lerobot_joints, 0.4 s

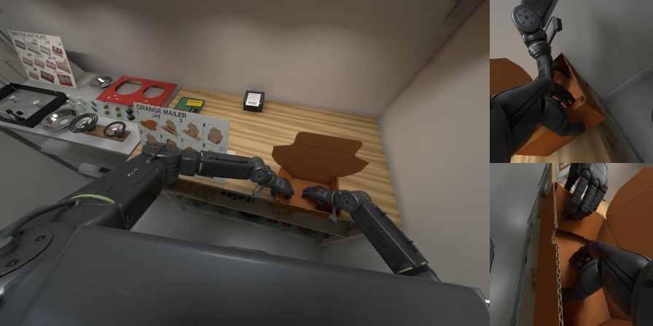R joints -5 43 -22 101 56 -48 -35, 390 -240 876, -2 -4 -100, 64 76 -5, 53, tips 13 7 105, 18 73 105, 4 71 105, -10 72 102, -23 74 92. L joints 56 16 -100 84 77 -30 -29, 384 -103 912, 0 -9 -100, 4 100 -9, 41, tips 12 -12 105, 17 -64 105, 3 -67 105, -11 -64 102, -23 -63 92. Torso joints 910. Base. Head 8 58. Camera 119 9 1566, 53 8 -85, 14 -99 0
{"right_j1.pos": -4.9, "right_j2.pos": 43.2, "right_j3.pos": -22.2, "right_j4.pos": 100.6, "right_j5.pos": 56.5, "right_j6.pos": -48.4, "right_j7.pos": -34.9, "right_grip.pos": 65, "right_thumb_x.pos": 12.9, "right_thumb_y.pos": 6.7, "right_thumb_z.pos": 104.7, "right_index_x.pos": 17.6, "right_index_y.pos": 73.3, "right_index_z.pos": 105.2, "right_middle_x.pos": 3.7, "right_middle_y.pos": 70.8, "right_middle_z.pos": 105.1, "right_ring_x.pos": -10.3, "right_ring_y.pos": 72.1, "right_ring_z.pos": 101.9, "right_little_x.pos": -23.2, "right_little_y.pos": 74.1, "right_little_z.pos": 92.0, "left_j1.pos": 55.6, "left_j2.pos": 15.5, "left_j3.pos": -99.7, "left_j4.pos": 83.8, "left_j5.pos": 77.2, "left_j6.pos": -30.2, "left_j7.pos": -28.7, "left_grip.pos": 51, "left_thumb_x.pos": 12.3, "left_thumb_y.pos": -12.2, "left_thumb_z.pos": 104.7, "left_index_x.pos": 17.5, "left_index_y.pos": -64.4, "left_index_z.pos": 105.1, "left_middle_x.pos": 3.2, "left_middle_y.pos": -66.7, "left_middle_z.pos": 105.0, "left_ring_x.pos": -10.5, "left_ring_y.pos": -63.6, "left_ring_z.pos": 102.1, "left_little_x.pos": -23.2, "left_little_y.pos": -63.0, "left_little_z.pos": 91.7, "t1.pos": 910.1, "forward.pos": 0.0, "left.pos": 0.0, "turn_left.pos": 0.0, "pan.pos": 8.2, "tilt.pos": 57.9}

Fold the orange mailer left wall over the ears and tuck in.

{"right_j1.pos": -4.2, "right_j2.pos": 42.7, "right_j3.pos": -23.0, "right_j4.pos": 99.4, "right_j5.pos": 55.7, "right_j6.pos": -49.3, "right_j7.pos": -34.9, "right_grip.pos": 64, "right_thumb_x.pos": 12.9, "right_thumb_y.pos": 6.7, "right_thumb_z.pos": 104.7, "right_index_x.pos": 17.6, "right_index_y.pos": 64.2, "right_index_z.pos": 105.2, "right_middle_x.pos": 3.7, "right_middle_y.pos": 78.2, "right_middle_z.pos": 106.6, "right_ring_x.pos": -10.3, "right_ring_y.pos": 72.3, "right_ring_z.pos": 101.9, "right_little_x.pos": -23.2, "right_little_y.pos": 74.1, "right_little_z.pos": 92.0, "left_j1.pos": 54.1, "left_j2.pos": 16.2, "left_j3.pos": -99.9, "left_j4.pos": 81.8, "left_j5.pos": 80.0, "left_j6.pos": -28.8, "left_j7.pos": -33.3, "left_grip.pos": 45, "left_thumb_x.pos": 12.3, "left_thumb_y.pos": -19.7, "left_thumb_z.pos": 104.7, "left_index_x.pos": 17.5, "left_index_y.pos": -66.9, "left_index_z.pos": 105.1, "left_middle_x.pos": 3.1, "left_middle_y.pos": -69.9, "left_middle_z.pos": 104.9, "left_ring_x.pos": -10.5, "left_ring_y.pos": -64.6, "left_ring_z.pos": 102.1, "left_little_x.pos": -22.7, "left_little_y.pos": -57.3, "left_little_z.pos": 91.7, "t1.pos": 909.5, "forward.pos": -0.2, "left.pos": 0.1, "turn_left.pos": 0.0, "pan.pos": 8.2, "tilt.pos": 57.9}
